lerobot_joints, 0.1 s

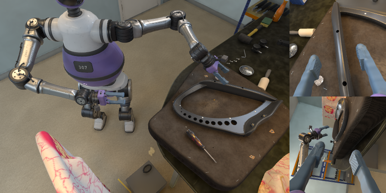R joints 78 -1 -106 84 -116 -15 105, 384 280 176, -5 100 -4, 0 -4 -100, 50. L joints 95 121 -91 106 -139 72 70, 233 817 232, 15 77 -62, 98 -19 0, 70. Torso joints 267. Camera 941 490 983, -58 -9 -81, -11 99 -3
{"right_j1.pos": 78.0, "right_j2.pos": -1.3, "right_j3.pos": -106.4, "right_j4.pos": 84.5, "right_j5.pos": -116.1, "right_j6.pos": -15.3, "right_j7.pos": 104.7, "right_grip.pos": 50, "left_j1.pos": 95.3, "left_j2.pos": 121.0, "left_j3.pos": -91.1, "left_j4.pos": 105.8, "left_j5.pos": -139.3, "left_j6.pos": 72.1, "left_j7.pos": 69.8, "left_grip.pos": 70, "t1.pos": 266.6}

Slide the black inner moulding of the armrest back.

{"right_j1.pos": 77.7, "right_j2.pos": -1.5, "right_j3.pos": -106.7, "right_j4.pos": 84.1, "right_j5.pos": -116.3, "right_j6.pos": -15.6, "right_j7.pos": 104.6, "right_grip.pos": 50, "left_j1.pos": 96.8, "left_j2.pos": 122.1, "left_j3.pos": -86.7, "left_j4.pos": 109.9, "left_j5.pos": -137.7, "left_j6.pos": 78.2, "left_j7.pos": 67.5, "left_grip.pos": 70, "t1.pos": 270.5}
